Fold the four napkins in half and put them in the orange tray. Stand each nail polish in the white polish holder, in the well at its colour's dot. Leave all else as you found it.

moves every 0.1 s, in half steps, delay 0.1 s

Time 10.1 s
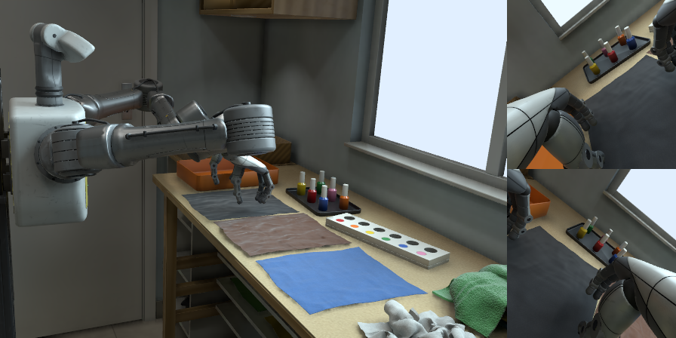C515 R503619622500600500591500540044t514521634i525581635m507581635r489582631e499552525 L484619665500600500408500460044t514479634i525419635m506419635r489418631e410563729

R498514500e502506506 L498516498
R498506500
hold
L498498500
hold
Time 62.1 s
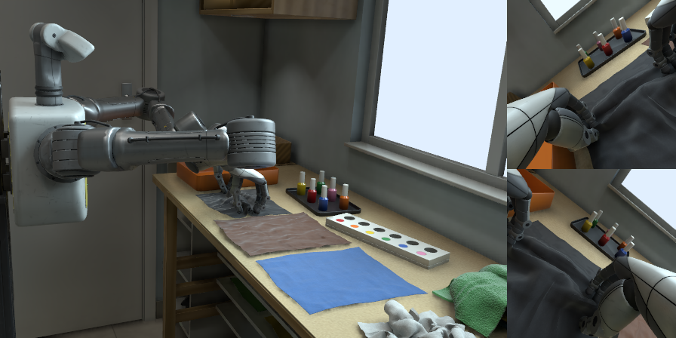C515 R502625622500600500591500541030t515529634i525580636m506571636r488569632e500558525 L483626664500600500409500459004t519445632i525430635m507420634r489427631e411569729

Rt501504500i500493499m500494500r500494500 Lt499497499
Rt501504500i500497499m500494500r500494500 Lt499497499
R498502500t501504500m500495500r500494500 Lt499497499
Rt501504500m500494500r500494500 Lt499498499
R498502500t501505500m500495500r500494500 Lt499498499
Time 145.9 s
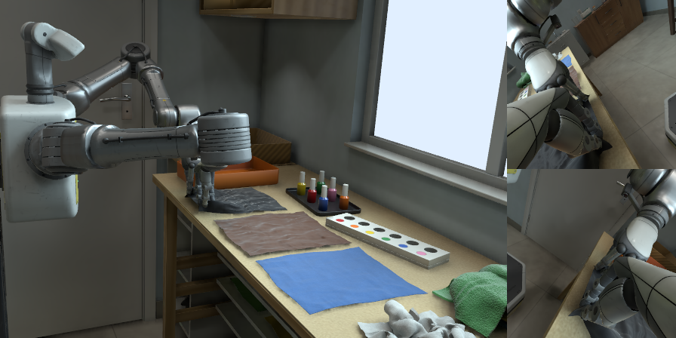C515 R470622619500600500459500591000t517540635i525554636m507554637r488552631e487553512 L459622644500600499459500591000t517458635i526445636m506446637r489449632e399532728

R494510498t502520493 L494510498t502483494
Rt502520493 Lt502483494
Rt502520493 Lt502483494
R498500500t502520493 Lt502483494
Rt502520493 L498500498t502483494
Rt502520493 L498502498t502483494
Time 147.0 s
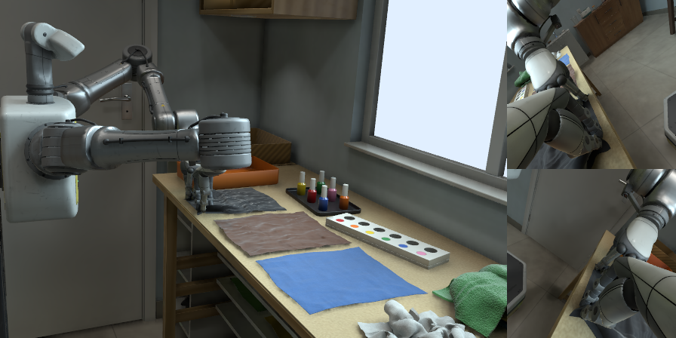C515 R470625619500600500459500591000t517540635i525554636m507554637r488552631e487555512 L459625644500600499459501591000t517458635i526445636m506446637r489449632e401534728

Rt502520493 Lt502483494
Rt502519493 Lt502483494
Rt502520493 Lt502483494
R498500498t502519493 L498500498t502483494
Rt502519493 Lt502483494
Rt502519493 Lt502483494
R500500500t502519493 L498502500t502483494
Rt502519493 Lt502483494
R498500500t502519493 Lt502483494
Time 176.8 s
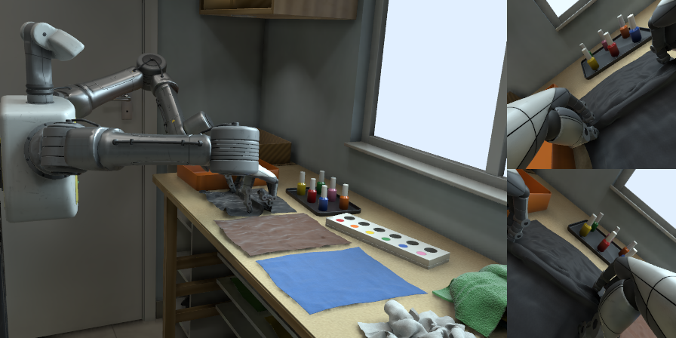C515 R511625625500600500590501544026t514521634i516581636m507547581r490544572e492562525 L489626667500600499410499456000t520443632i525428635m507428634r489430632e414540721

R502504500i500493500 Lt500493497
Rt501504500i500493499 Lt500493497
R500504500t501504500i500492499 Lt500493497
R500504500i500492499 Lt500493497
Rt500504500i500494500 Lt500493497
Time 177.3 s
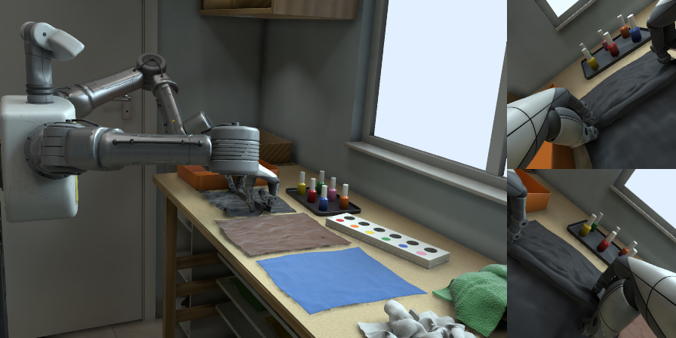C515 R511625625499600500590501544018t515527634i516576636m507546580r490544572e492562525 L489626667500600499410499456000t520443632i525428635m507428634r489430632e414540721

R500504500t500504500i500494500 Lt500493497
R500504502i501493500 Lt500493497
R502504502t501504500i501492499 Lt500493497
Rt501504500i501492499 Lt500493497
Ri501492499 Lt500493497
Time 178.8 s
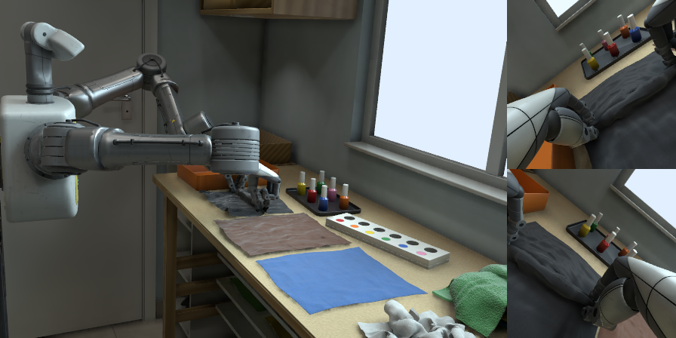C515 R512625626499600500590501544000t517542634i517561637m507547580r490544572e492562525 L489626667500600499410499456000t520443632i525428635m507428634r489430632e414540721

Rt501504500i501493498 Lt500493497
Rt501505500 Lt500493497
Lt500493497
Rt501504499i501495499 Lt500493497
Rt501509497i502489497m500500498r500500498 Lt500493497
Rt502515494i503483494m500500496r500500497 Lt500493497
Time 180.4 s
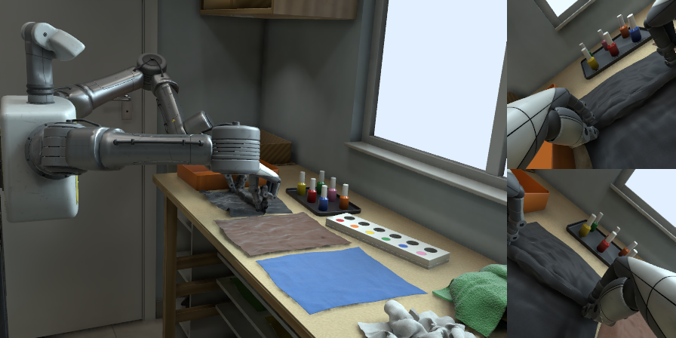C515 R512625626499600499590502544000t517543635i517558636m507547571r490544563e492561525 L489625667499600499410499456000t520443632i525428635m507428634r489430632e414540721

R496464500t502518493m500501498 L496462500t500493497
R498462500t502518493m500501499r499502499 L498460500502500500500t500493497
R498462498t502518494 L498460500t500493497
R498460498t502518494 L498460500t500493497
R498460500t502518494 L498458500t500493497e490474494
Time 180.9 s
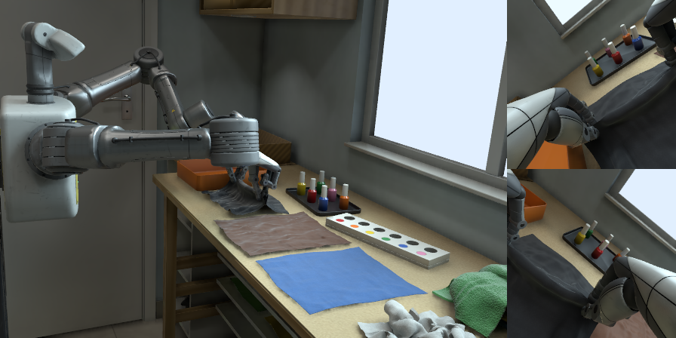C515 R512615625499600500590500544000t517543635i518558636m507548568r489547560e491556524 L489615667499600501410500456000t520443632i525428635m507428634r489430632e411533720

R498460502t502518493 L498460500t500493497e490474494
R498462500t502518493 L498460500t500493497e490476494
R498462498t502518493 L498460500t500493497e492480496
R498460500t502518494 L500460498t500493497e492480496
R498460500t502518494 L498460500t500493497e492480494
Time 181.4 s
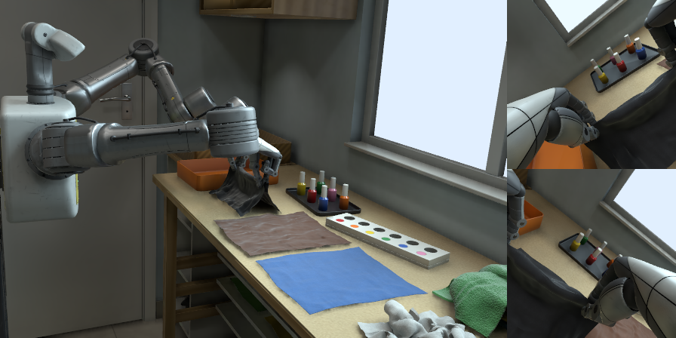C515 R512605626499600500590500544000t517543635i518558636m507548568r488547560e490550524 L489605667499600500410500456000t520443632i525428635m507428634r489430632e408526719

R498460500t502518494 L498460500t500493497
R498458500t502518493 L498460500t500493497
R498458500t502518493e494474502 L498460500t500493497
R500458500t502518493 L498460500t500493497
R498460498t502518494 L498460500t500493497
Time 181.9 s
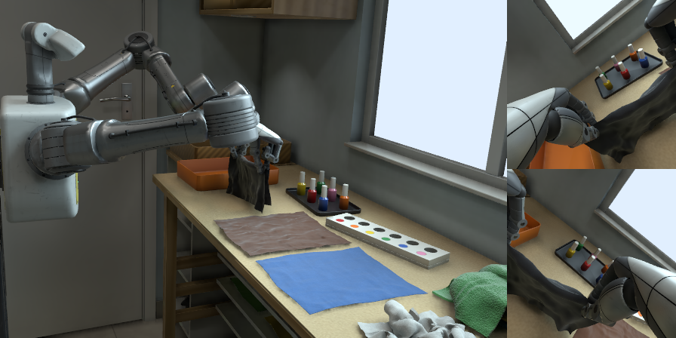C515 R512596626499600500590500544000t517543635i518558636m507548568r488547560e488545524 L489596667499600500410500456000t520443632i525428635m507428634r489430632e405522718

R498462498t502518494 L498462498t500493497
R498466498t502518494 L498466498t500493497
R498470500t502518493 L498472500t500493497
R498478500t502518493 L498480502t500493497
R498486500t502518493 L498486500t500493497
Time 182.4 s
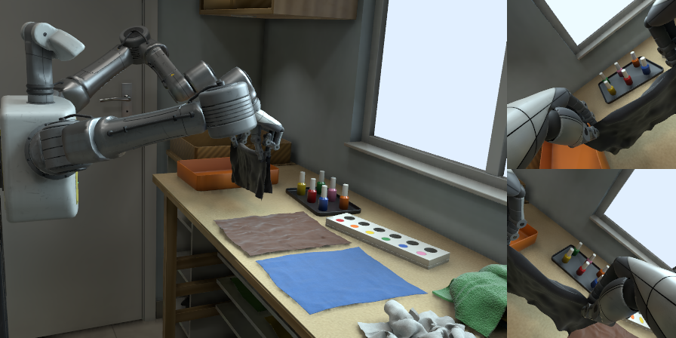C515 R512587625499600500590500544000t517543635i518558636m507548568r488547560e487540524 L489587667499600500410500456000t520443632i525428635m507428634r489430632e402518717

R498492500t502518494 Lt500493497
Rt502518494 Lt500493497
Rt502518494 Lt500493497
Rt502518493 Lt500493497
Rt502518493 Lt500493497
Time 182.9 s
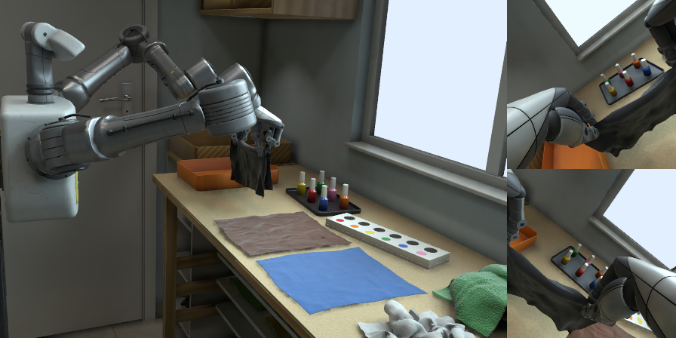C515 R512586625499600500590501544000t517543635i518558636m507548568r488547560e487539524 L489586666499600501410500456000t520443632i525428635m507428634r489430632e402517717

Rt502518493 Lt500493497
Rt502518494 Lt500493497
Rt502518494 Lt500493497
Rt502518494 Lt500493497
Rt502518493 Lt500493497
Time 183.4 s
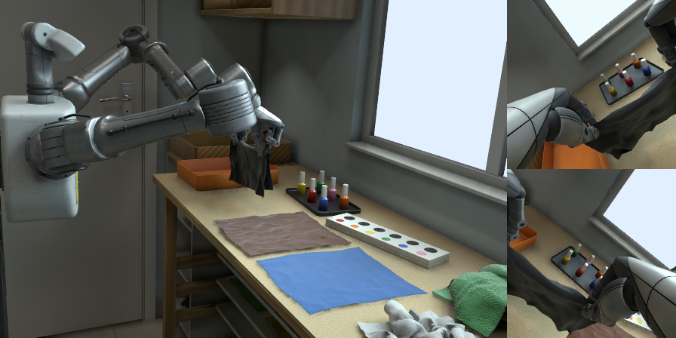C515 R512586625499600500590501544000t517543635i518558636m507548568r488547560e487539524 L489586666499600500410500456000t520443632i525428635m507428634r489430632e402517717

Rt502518493 Lt500493497
Rt502518493 Lt500493497
Rt502518494 Lt500493497
R500498498t502518494 L496498498t500493497
R502496496500496500500t502518494 L494496494500496500500t500493497
R504494494500492500500t502518493 L490494486500490500500t500493497e508488484
R508492490500486500500t502518493 L486492476500484500500t500493497
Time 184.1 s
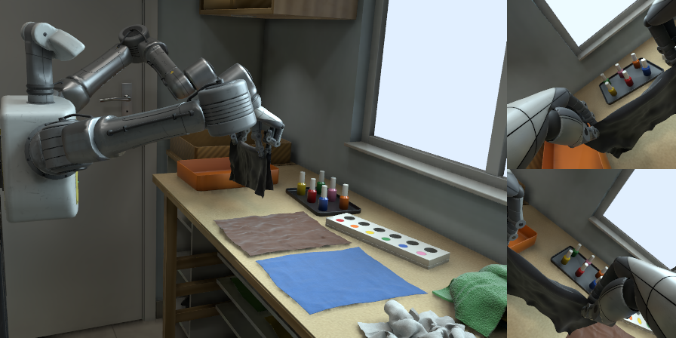C515 R512586625499600500589501545000t517543635i518558636m507548568r488547560e487539523 L489586666499600500410500456000t520443632i525428635m507428634r489430632e402517717

R510490488500480500500t502518493 L484490470500480500500t500493497
R512490488500476500500t502518494 L482490464500478500500t500493497
R512488488502476500500t502518494 L482488462500476500500t500493497
R512488488502474500500t502518494 L480488460500474500500t500493497
R512486488500474500500t502518493 L482486458502474500500t500493497
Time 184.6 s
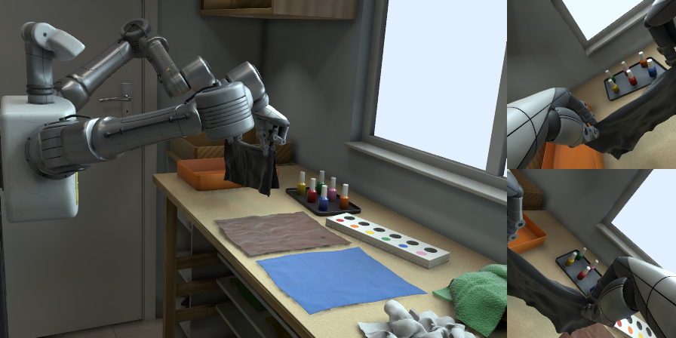C515 R516583622499600500579501561000t517543635i518558636m507548568r488547560e485541517 L484584657500600500421500439000t520443632i525428635m507428634r489430632e407511707

R510486488500474500500t502518493 L482486458502476500500t500493497
R510486490500476500500t502518493e494496486 L482486458500476500500t500493497
R510490492500476500500t502518494 L484490458500474500500t500493497
R508492492500474500500t502518494 L484492458500474500500t500493497
R508496492500474500500t502518494 L486496458500474500500t500493497e522484442
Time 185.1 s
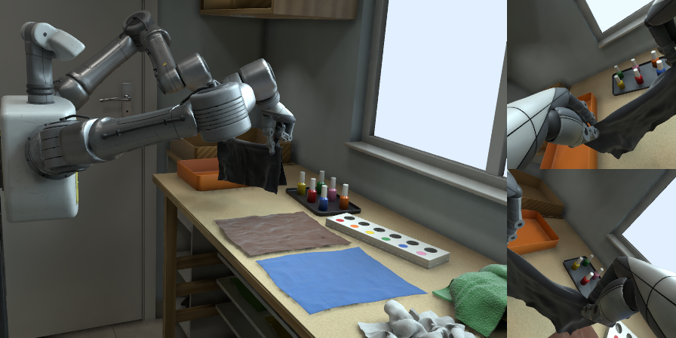C515 R519581620499600500563501578000t517543635i518558636m507548568r488547560e484540513 L480581647500600500437500422000t520443632i525428635m507428634r489430632e413505694

R506496494502476500500t502518493 L486498456500476500500t500493497
R506498494500476500500t502518493 L486498456500476502500t500493497
R504498494500474500500t502518493 L488498456500474500500t500493497
R504498496500474500500t502518494 L488498456500474500500t500493497
R504498496500474500500t502518494 L488498456500476500500t500493497
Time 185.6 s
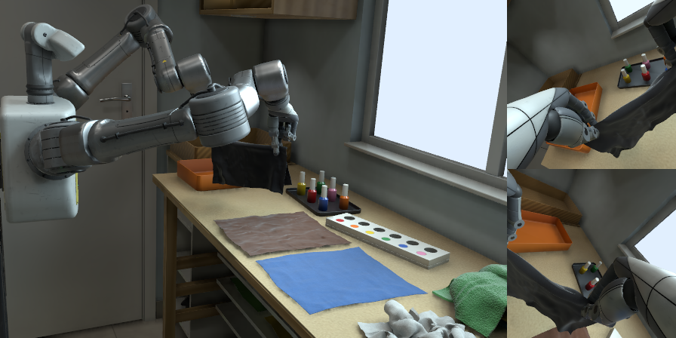C515 R521581618499600500545501589000t517543635i518557636m507548568r488547560e484542512 L478581636500600500455500411000t520443632i525428635m507428634r489430632e416502682

R502498496500474500500t502518494 L490498456500476500500t500493497
R500496496500476498500t502518493 L492498458500476500500t500493497
R500498498500480500500t502518493 L494498462500478500500t500493497
R500498498500484500500t502518493 L494498470500482500500t500493497
R498498500500488500500t502518494 L496500478500488500500t500493497
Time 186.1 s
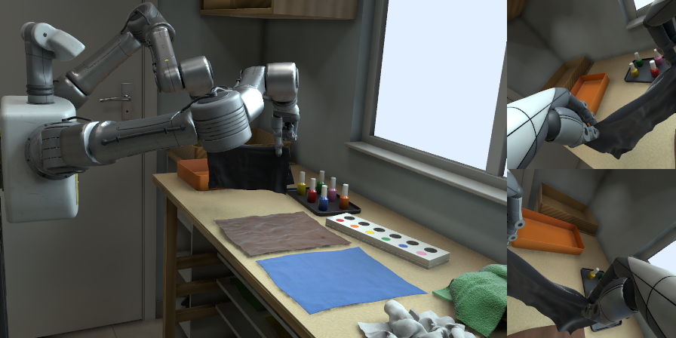C515 R523581616499600500524500597000t517543635i518557636m507548568r488547560e485545512 L476581624500600500476500403000t520443632i525428635m507428634r489430632e421501666

R498498500500490500500t502518494 L496498486498492500500t500493497
Rt502518494 Lt500493497
Rt502518493 Lt500493497
Rt502518493 L498498500500500500500t500493497
Rt502518493 Lt500493497
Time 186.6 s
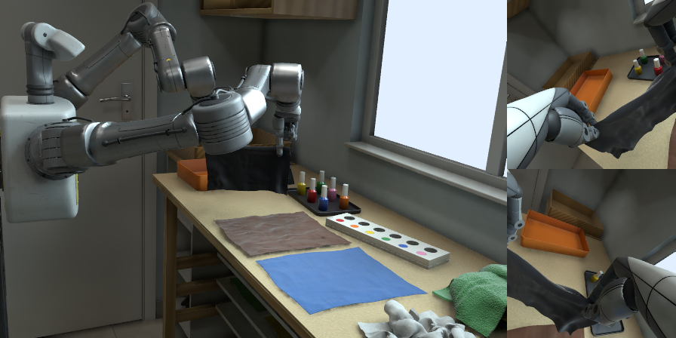C515 R523581616499600500518500598000t517543635i518558636m507548568r488547560e485545513 L476581621500600500481500402000t520443632i525428635m507428634r489430632e421502664

Rt502518494 Lt500493497
Rt502518494 Lt500493497
Rt502518494 L496500502t500493497
Rt502518493 Lt500493497
Rt502518493 Lt500493497 B500499502
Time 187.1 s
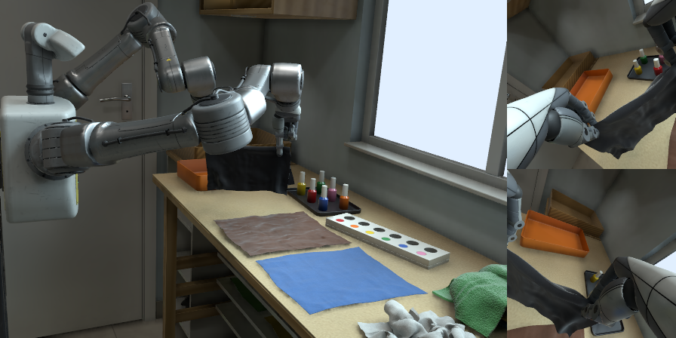C515 R523581616499600500518500598000t517543635i518558636m507548568r488547560e485545512 L476581621499600500481500402000t520443632i525428635m507428634r489430632e422502664

Rt502518493 Lt500493497 B502496510
Rt502518494 Lt500493497 B505491522
Rt502518494 Lt500493497 B509485536
R500500502t502518494 Lt500493497 B512480549
Rt502518493 Lt500493497 B515476560
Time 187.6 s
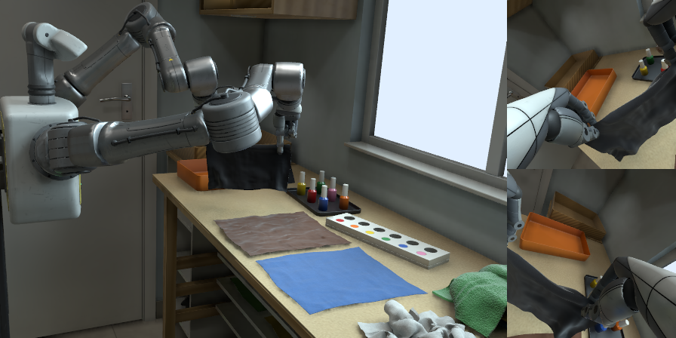C515 R524580626499600500511500599000t517543635i518558636m507548568r488547560e497545522 L477581627500600500489500401000t520443632i525428635m507428634r489430632e420502666

Rt502518493 Lt500493497 B517472568
Rt502518493 Lt500493497 B518470574
Rt502518494 Lt500493497 B519469579
Rt502518494 Lt500493497 B520468580
Rt502518494 Lt500493497 B520468579
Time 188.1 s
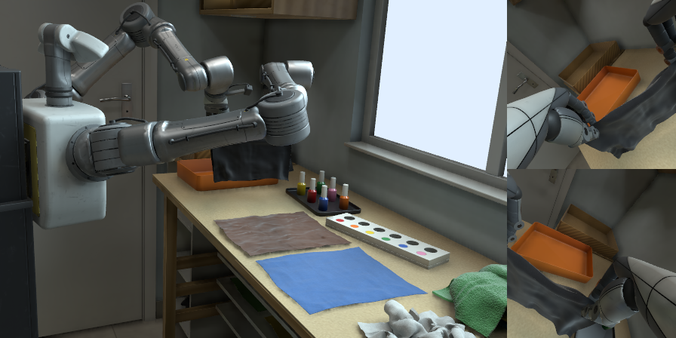C515 R524581659499600500485500599000t517543635i518557636m507548568r488547560e525545552 L478581648499600500514500401000t520443632i525428635m507428634r489430632e413502671

Rt502518493 Lt500493497 B519470576
Rt502518493 Lt500493497 B517473570
Rt502518493 L494496500t500493497 B515475561
Rt502518494 Lt500493497 B512479551
Rt502518494 Lt500493497 B509484539
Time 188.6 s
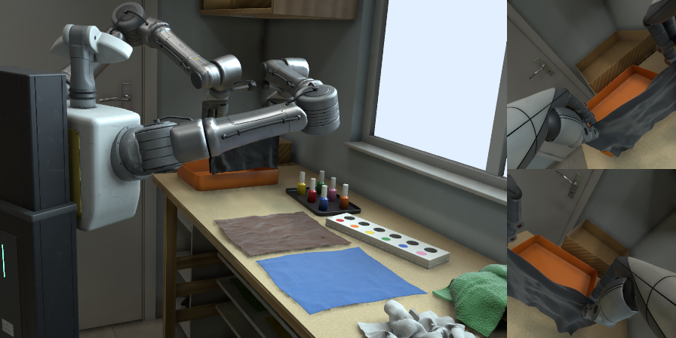C515 R518581688499600499463500593000t517543635i518557636m507548568r488547560e541545580 L475581667500600499537499407000t520443632i525428635m507428634r489430632e406502674

Rt502518494 Lt500493497 B506490525
Rt502518493 Lt500493497 B503495511
Rt502518493 Lt500493497
Rt502518493 Lt500493497
Rt502518494 Lt500493497
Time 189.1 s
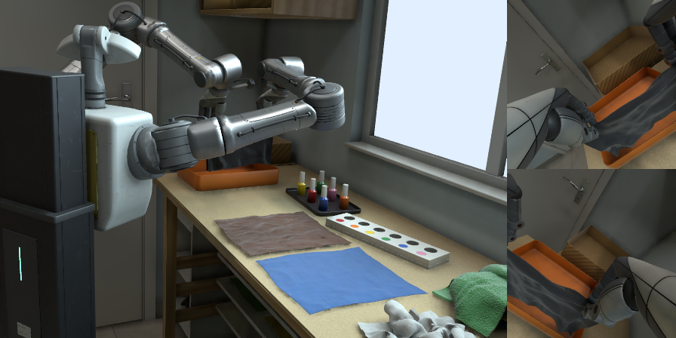C515 R514581697499600499456500590000t517543635i518557636m507548568r488547560e546545592 L473581673500600499544500410000t520443632i525428635m507428634r489430632e404502675

Rt502518494 Lt500493497
Rt502518494 Lt500493497
Rt502518493 Lt500493497
Rt502518493 Lt500493497
Rt502518493 Lt500493497
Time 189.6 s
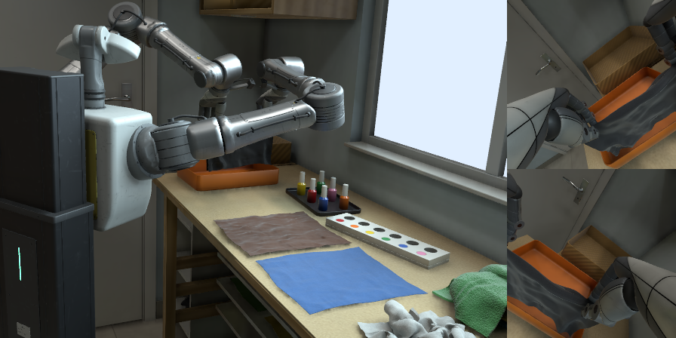C515 R514581697499600499456500590000t517543635i518558636m507548568r488547560e546545591 L473581673500600499544500410000t520443632i525428635m507428634r489430632e404502675

Rt502518494 Lt500493497
Rt502518494 Lt500493497
Rt502518494 Lt500493497
Rt502518493 Lt500493497
Rt502518493 Lt500493497
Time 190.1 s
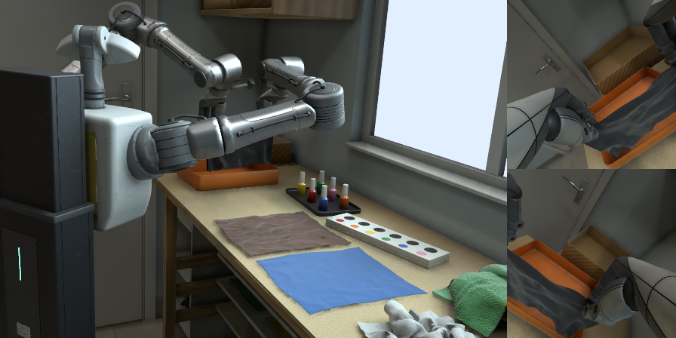C515 R514581697499600499456500590000t517543635i518558636m507548568r488547560e546545591 L473581673500600499544500410000t520443632i525428635m507428634r489430632e404502675

Rt502518493 Lt500493497
Rt502518494 Lt500493497
Rt502518494 Lt500493497
R496500502t502518494 L496500502t500493497
R494504504t502518493 L494502506t500493497e500496496
R490512510t502518493 L490504510t500493497e496490492
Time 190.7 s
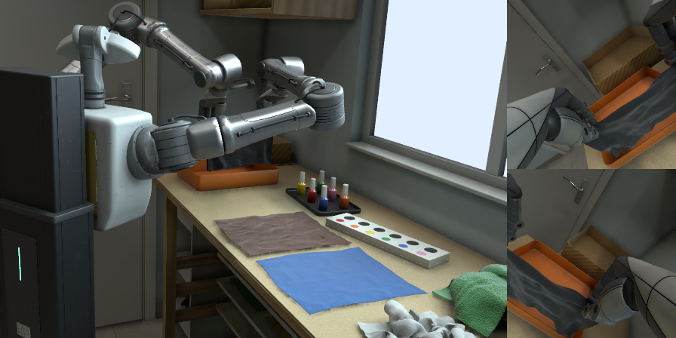C515 R514581697499600499456500590000t517543635i518558636m507548568r488547560e546545592 L473581673500600499544500410000t520443632i525428635m507428634r489430632e404501674

R488516514t502518493 L488506514t500493497e496490492
R488520514t502518494 L488510514t500493497e496498498
R490524512502500498500t502518494 L490514512t500493497
R492530508t502518494 L492520508502500498500t500493497
R496530504t502518493 L494524504t500493497
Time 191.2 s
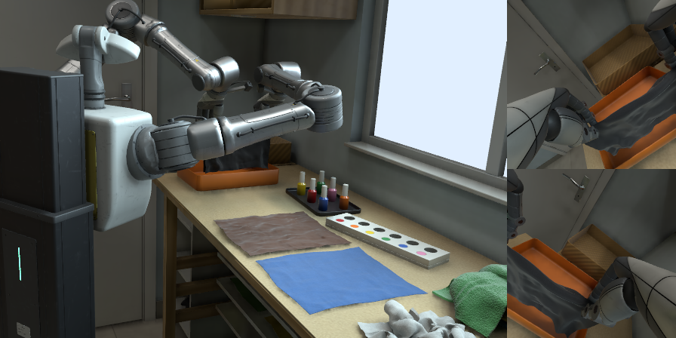C515 R512586701500600500456500590000t517543635i518558636m507548568r488547560e545548595 L471584677500600499544499410000t520443632i525428635m507428634r489430632e403500674

R496532500t502518493 L496528502t500493497
R496532500t502518493 L498532500t500493497
R496534500t502518494 L496534500t500493497
R498532500t502518494 L496532500500500500500t500493497
R496530502t502518494 L494530502498500500500t500493497
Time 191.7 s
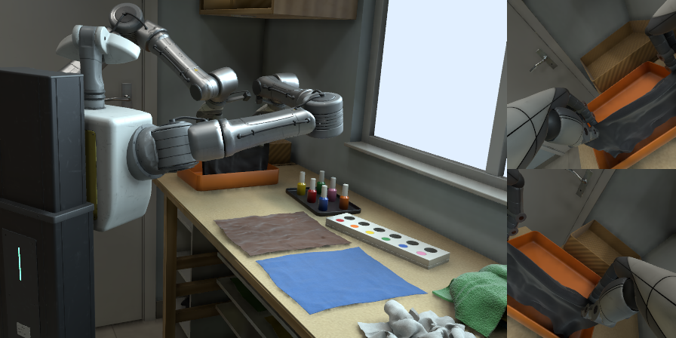C515 R511595701500600500456500590000t517543635i518557636m507548568r488547560e546552595 L471592677500600500544500410000t520443632i525428635m507428634r489430632e405504676

R492528506496500498500t502518493 L494526506496500498500t500493497
R488526514494500498500t502518493 L490522514496500498500t500493497
R486524522494500496500t502518493 L486520522494500496500t500493497
R486520524494502496500t502518494e486502538 L484520524494500496500t500493497
R484516524t502518494 L484516526494500496500t500493497
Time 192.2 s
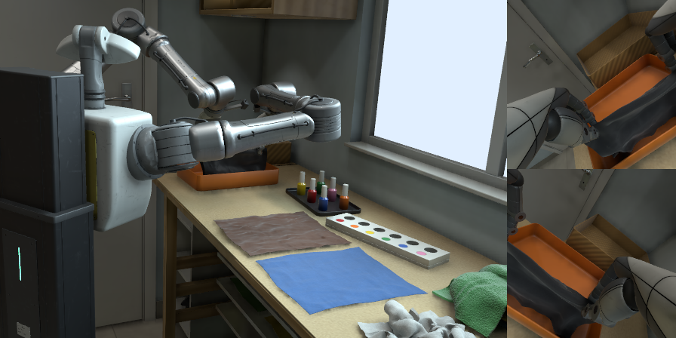C515 R510602704501600497456503590000t517543635i518557636m507548568r488547560e545555599 L469598680501600497544497410000t520443632i525428635m507428634r489430632e404506680

R484514524496500498500t502518494 L484514526t500493497
R486516524496500496500t502518494 L484512526496500498500t500493497
R484514526496502496500t502518493 L484512528496502498500t500493497
R484512524496502498500t502518493 L482512528496502498500t500493497
R484512522t502518493 L482514528496500498500t500493497
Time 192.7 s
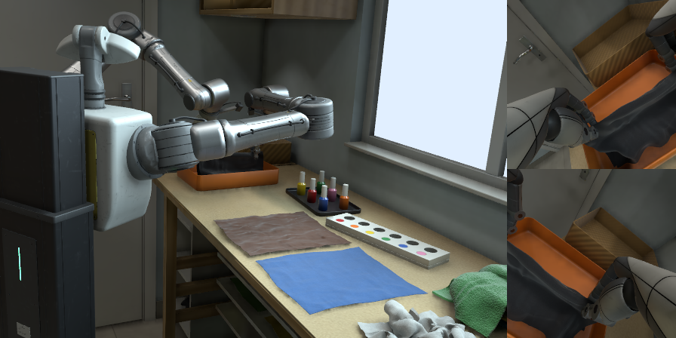C515 R507607711504600492457509590000t517543635i518558636m507548568r488547560e541556610 L466603688504600492543491410000t520443632i525428635m507428634r489430632e398510688

R486512520498500498500t502518494 L484514526498500498500t500493497
R488514520500502498500t502518494 L484516524t500493497
R488514520t502518494 L486518522500502498500t500493497
R490514518t502518494 L486520524500502500500t500493497
R488514516500502500500t502518493 L486520524500502500500t500493497
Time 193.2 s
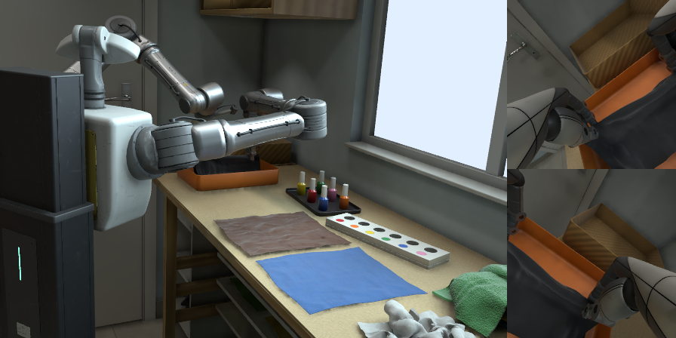C515 R504611717504599491458510590000t517543635i518558636m507548568r488547560e538558615 L462608694505599490542489410000t520443632i525428635m507428634r489430632e394513692

R488516516t502518493 L486520522t500493497
R488516518502502500500t502518493 L486520520502502500500t500493497
R488516518t502518494 L486522520t500493497e500512510
R488516516504500500500t502518494 L488524520504502500500t500493497
R490514514504500500500t502518494 L488520518t500493497
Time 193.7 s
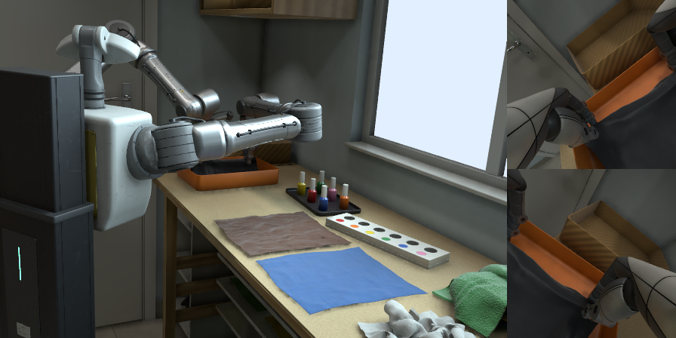C515 R501615721504600491459510591000t517543635i518558636m507548568r488547560e536561619 L460613700504600491541490409000t520443632i525428635m507428634r489430632e393515695

R492512512504502502500t502518493 L490518514504500502500t500493497
R492508510t502518493 L492512510t500493497
R494506506t502518493 L494510506t500493497
Rt502518494 L496506504t500493497
R498500500t502518494 Lt500493497
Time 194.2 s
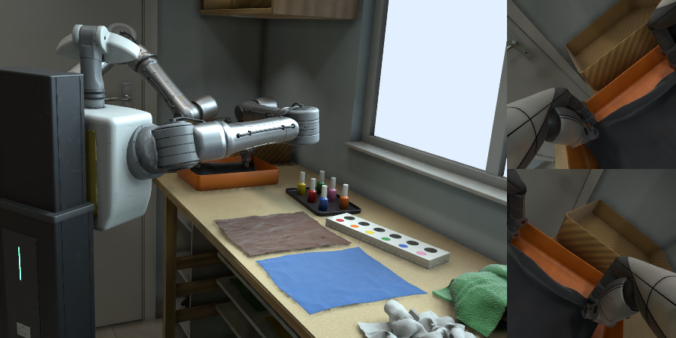C515 R500619724503600493460507591000t517543635i518557636m507548568r488547560e535563621 L458618704503600493541493409000t520443632i525428635m507428634r489430632e393518697

Rt502518494 Lt500493497
Rt502518493 Lt500493497
Rt502518493 Lt500493497
Rt501515495i502485495m500500501r500499501 Lt499497498
Rt500503498i501498498m500499506r501498505 Lt497510502i499503500m500501501r500499500
Rt498491499i499510499r501498508 Lt496523502i500501500m500500501r500498500
Rt498487499i499514499m500498509r500500507 Lt496526502r500497500
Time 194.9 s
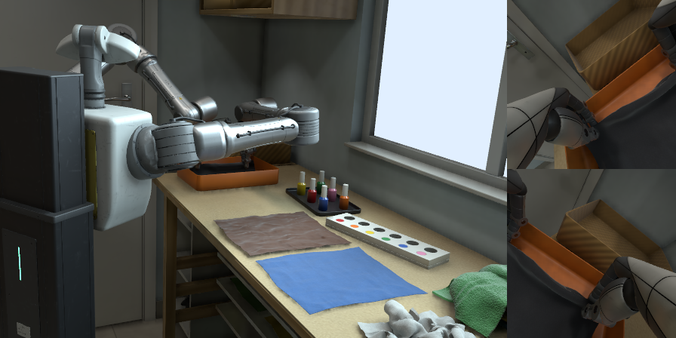C515 R500619724503600493460507591000t517542635i518558636m507548571r489545563e535563621 L458618704503600493541493409002t519447633i525430635m507428635r489430632e393518697

Rt497486500i498515500m500498505r500499506 Lr500498500
Rt499493500i499508500m500499504r500499504
Rm500500502
Rm500501502
Ri500499500
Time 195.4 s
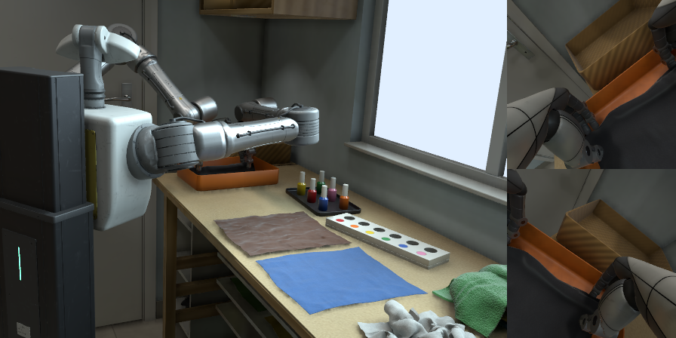C515 R500619724503600493460507591014t515529634i516572635m507546579r489544571e535563621 L458618704503600493541493409026t515470634i525429635m507428635r489428632e393518697

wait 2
R494494504 L496494500
R492490508 L496488502
R490484512 L496480504
R490478514 L496476506
R492472512 L494472504
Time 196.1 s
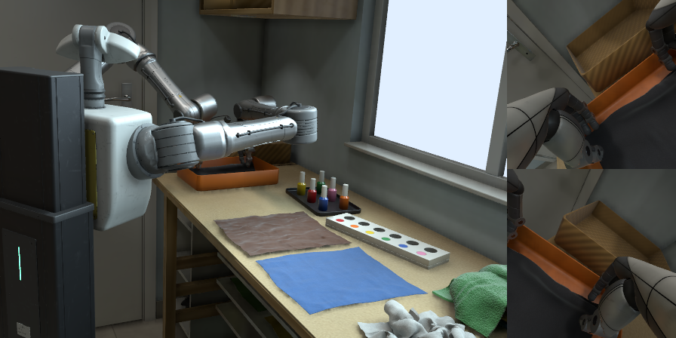C515 R499616727503600493460507591013t515529634i516572635m507547580r489544571e533562623 L457615705503600493541493409026t515470634i525429635m507428635r489428632e391516697

R494468508e488480512 L494470504
R494466504 L496468502
R496462502 L498466502
R498462500 L498466500
R500462498 L498466498
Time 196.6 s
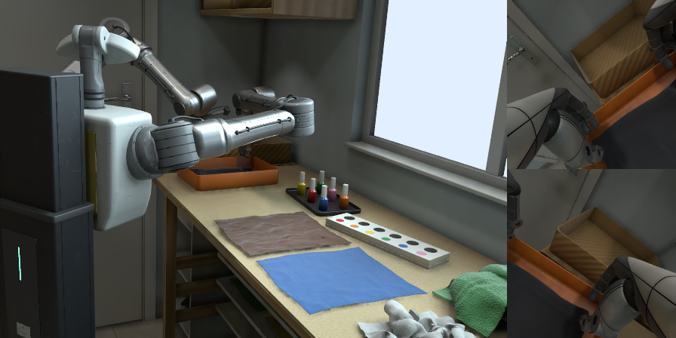C515 R498609728503600493460507591013t515529634i516572635m507547580r489544571e532558625 L457608706503600493541493409026t515470634i525429635m507428635r489428632e388513696

R500464496 L498466498
R500464494 L500466498
R500464494 L500466498e496484490
R502464492 L500464496
R502464490 L500464494
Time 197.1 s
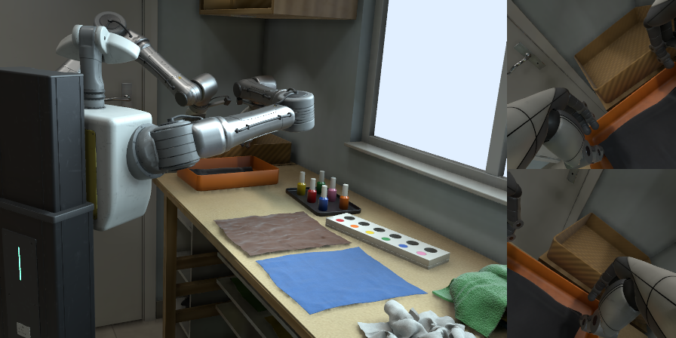C515 R499599728503600493460507591013t515529634i516572635m507547580r489544571e532553624 L457598705503600493541493409026t515470634i525429635m507428635r489428632e385508693

R504466488 L500466492
R502470488 L500468494
R502474488 L500474494
R502480490 L500480496
R502484492 L500484496
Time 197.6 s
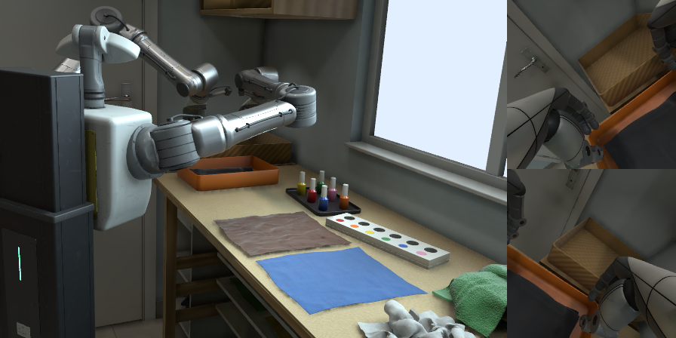C515 R500592725503600493460507591013t515529634i516572635m507547580r489544571e533550621 L457591704503600493541493409026t515470634i525429635m507428635r489428632e384505691

hold
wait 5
R496498498
hold
hold
hold
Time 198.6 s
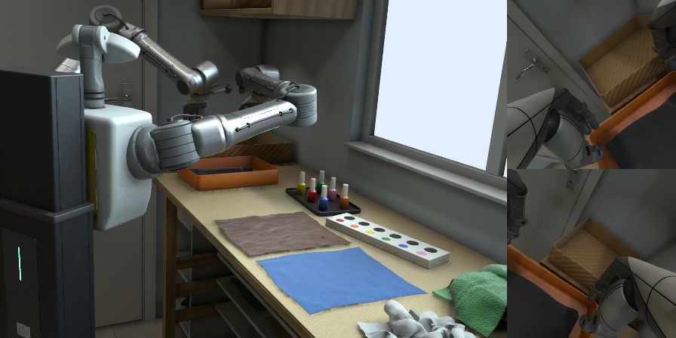C515 R500591724503600493460507591013t515529634i516572635m507547580r489544571e533549621 L458590704503600493541493409026t515470634i525429635m507428635r489428632e384504690

Rt500503500i500505501m500500502
Rt503515499i499524500m499500515r500499507
Rt508543491i503551492m497531549r499507534
Rt513564474i507568476m495587548r495550557
Rt513560468i511555474m498610518r493606531
Rt508534477i510532478m501585486r494599504
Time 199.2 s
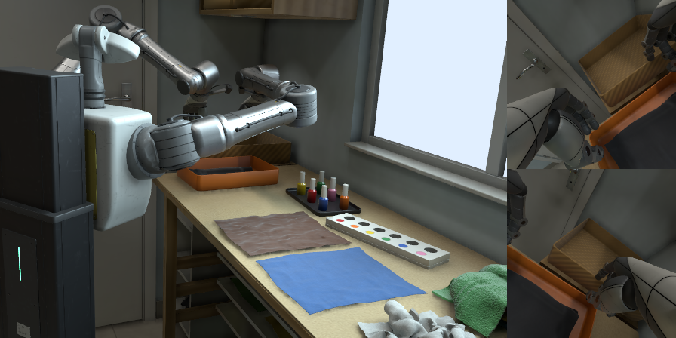C515 R500591724503600493460507591027t527589615i523641617m502623635r487591630e533549621 L458590704503600493541493409026t515470634i525429635m507428635r489428632e384504690

Rt503511490i506512489r494559481
Rt500499500i501500500m501507494r499514490
Rt499494502i493476519m499479512r500493505
Rt497480499i490440531m499428517r502451518
Rt495462488i492414524m501396482r506406496
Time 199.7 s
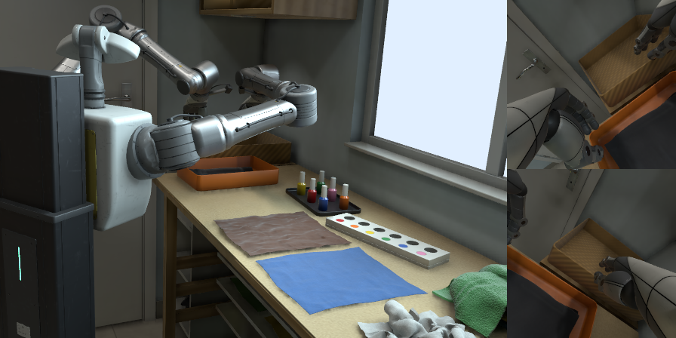C515 R500591724503600493460507591018t528595606i521628627m504632631r482635622e533549621 L458590704503600493541493409026t515470634i525429635m507428635r489428632e384504690

Rt494455483i498422507m503415454r507408456
Rt496468484i500457498m502459453r505445447
Ri501482497
Rt500495494i500498500m501498492r501498490
Rt500496497i500495499m500500494r500500494
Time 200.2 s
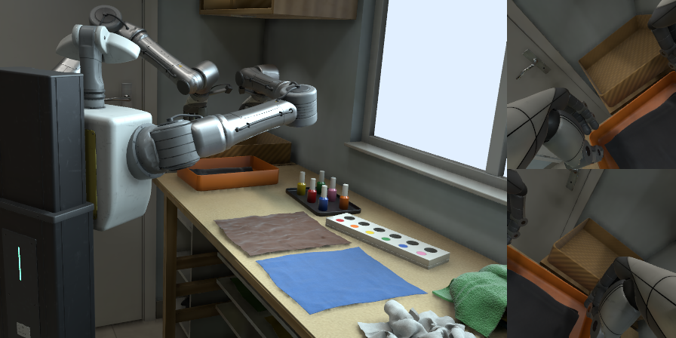C515 R500591724503600493460507591000t523551589i518557636m506547585r490543577e533549621 L458590704503600493541493409026t515470634i525429635m507428635r489428632e384504690

R500498498502502500500r500501495
R500498494504506500500 L498496498
R504498492506510500500 L498494498
R506500490508514500500 L498492498
R508502488510520500500 L498492500
